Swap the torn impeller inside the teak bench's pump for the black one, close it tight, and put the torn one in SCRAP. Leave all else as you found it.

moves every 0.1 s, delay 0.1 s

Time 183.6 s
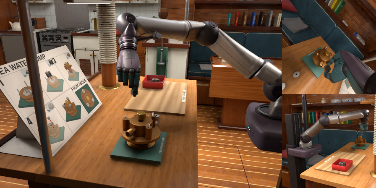C521 R492569430500600499526499403010t515529624i516563625m507545563r490543556l478542551e563532493

R488503454500471500500
R492507467501478500500
R496509478501485500500
R499508490
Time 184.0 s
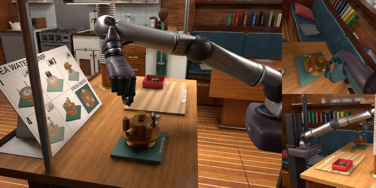C521 R488571419501600500548500412010t515529624i516563625m507545563r490543556l478542551e553541468

R500504497500497501500
hold
hold
hold
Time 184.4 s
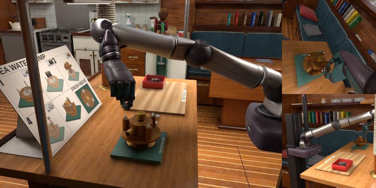C521 R488573418500600500551500414010t515529624i516563625m507545563r490543556l478542551e552543465

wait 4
R502500501
R502502500
R501505500
R501506500
R501507500
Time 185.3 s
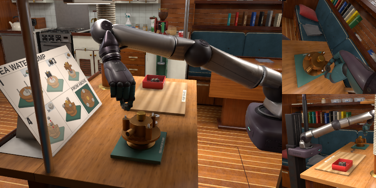C521 R488574418500600500551500414010t515529624i516563625m507545563r490543556l478542551e552543466

R501506500
R502506501
R502506501
R502506501
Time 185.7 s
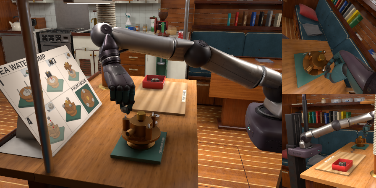C521 R488576417500600500551500414010t515529624i516563625m507545563r490543556l478542551e552543468

R501506501
R501506501
R502507501
R502506501
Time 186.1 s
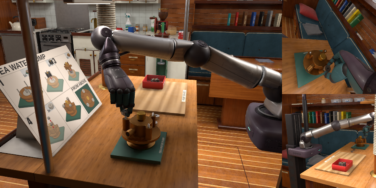C521 R488579418500600500551500414010t515529624i516563625m507545563r490543556l478542551e552544469

R502505501
hold
hold
hold
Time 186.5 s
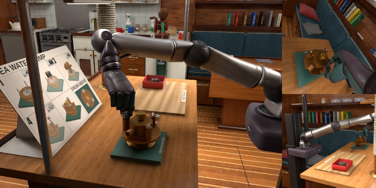C521 R488580418500600500551500414010t515529624i516563625m507545563r490543556l478542551e552544470

R501500500500517500500t501514496i502488496
R501500501500535500500t501515496i502487496
R501499502500551500500t501516495i502487496e528467565
R501499502499559500500
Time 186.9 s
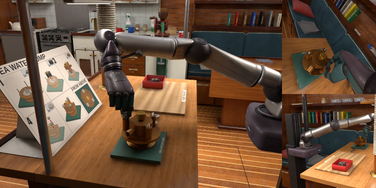C521 R488580418500600501521501402009t515530624i516563625m507545563r490543556l478542551e557538483

R501499501499565501500
R502499501499568501500
R502500501499568501500
R502500501499565501500
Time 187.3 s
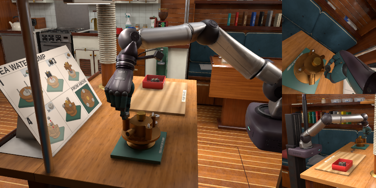C521 R488580418501600501455501411009t514530624i516563625m507545563r490543556l478542551e573518491

R502500502500563501500
R502500502500561501500t504515496i501486496
R502499502500561501500e533470430
R502499502500561501500
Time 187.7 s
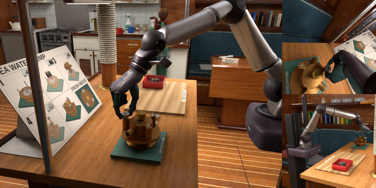C521 R488581418501600500406501465009t514531624i515564625m507545563r490543556l478542551e587501470

R502499502501562501500
R502499501501564501500
R502499501502566501500
R502499501502568501500e475527450
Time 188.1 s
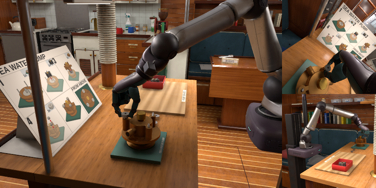C521 R488581418501600498407501537009t516531624i515564625m507545563r490543556l478542551e588502450

R502499500502569500500
R502499500501569500500
R502499500501568499500t501514496i502487496
R503499500501554499500t501506498i501494498
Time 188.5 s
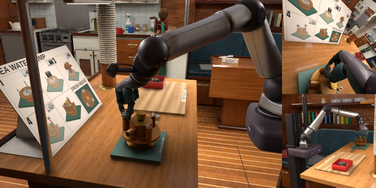C521 R488581418499600499463501593009t516530624i515563625m507545563r490543556l478542551e576515436

R503499500501533499500t501500500i500501500
R503499500501499499500t501498500i500503500
R502499500501468500500t501497500i500505500
R502498500500446500500t501497500i500505500e534452528
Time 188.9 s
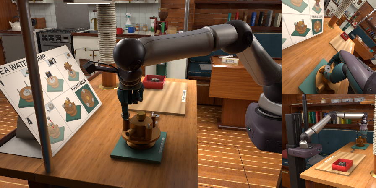C521 R488581418500600500493500600013t516527624i515565625m507545563r490543556l478542551e573520433

R502496500500436500500i500503500
R502495500500432500500t500498500i500502500m500499504r500499502l500500502
R501495500500431500500t499499500m500500506r500498506l501498505
R502496500500432501500t499499500m500500506r500499504l501497504
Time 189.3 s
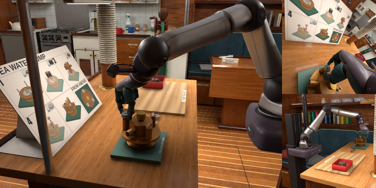C521 R488580418501600500427501569017t516524624i515569625m507544565r490542557l478542552e586504447

R501497500500435501500m500500506r500497504l501498504
R502498500500437501500m500500502r500498504l500500503
R501498500500438501500m500500502e491503560
R501498500499439501500m500500502l500500502
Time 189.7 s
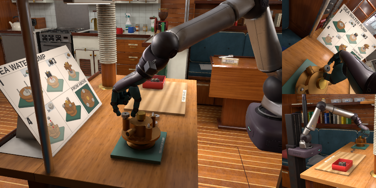C521 R488580418501600501400501499018t515525624i515570625m507544571r490539563l478540557e589500463

R500498501499439500500r500501501
R499497501498438500500r500501501
R499496501498436500500m499500501r500501501
R499496501498433500500r500500501
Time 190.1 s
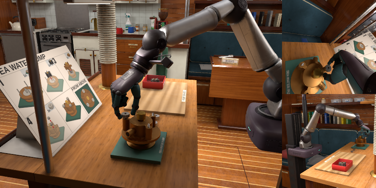C521 R488580418501600502433502426018t515524624i515570625m506544573r490540565l478539559e578511486

R500497501498432500500
R500500502498431500500
R501502501498436499500
R501503501499440499500
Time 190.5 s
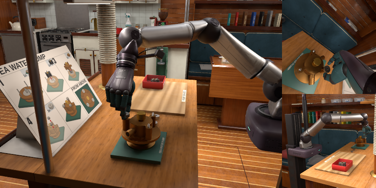C521 R488579418499600501496501400018t515524624i515570625m506544574r490540566l478539559e561533487

R501503501500450499500t500509500i500492500
R502501501500466499500t500512500i500489500
R502500502500489499500i501489500
R503499501500516499500t500502499i500499499e506494523
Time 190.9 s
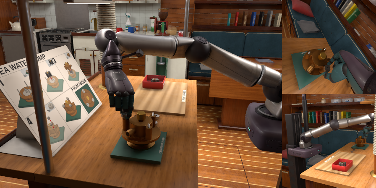C521 R487580418499600500547500412011t515528625i515564626m506544574r490540566l478539559e552542472

R502500502500536499500t500509497i501494497m500500497r500501498l501500498
R502500502500552500500t502515495i502488495r500500497
R502499501499561500500m500500497r500500497l501500497
R502498501499566501500t503516495i502486496m500500497r500500497
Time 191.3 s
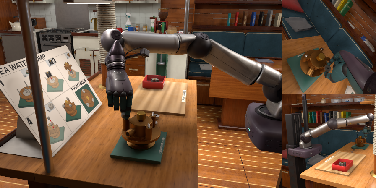C521 R487581418500600501498501400009t514530624i516563625m506544571r490540563l479539557e561532488

R503498501499568501500m500500497r500500497l500500498
R503499501499567501500t504516495m500500497r500500497l500500498
R502499501499566501500m500500497r500500497l500501498
R502499501499563501500
